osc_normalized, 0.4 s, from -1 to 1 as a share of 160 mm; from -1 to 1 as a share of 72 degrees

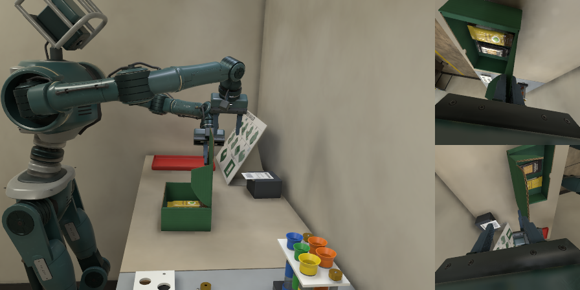R 587 -99 1158, 0 34 -94, -100 1 0, 59. L 537 -5 1023, -1 -66 -75, 100 -1 0, 8. Base. Camera 490 -1264 1403, 6 97 -24, 100 -5 5

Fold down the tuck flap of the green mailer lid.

[-0.304, 0.109, -0.149, -0.002, 0.052, 0.005, -0.14, 0.000, 0.000, 0.000, 0.000, 0.000, 0.000, 0.92, 0.000, 0.000, 0.000]
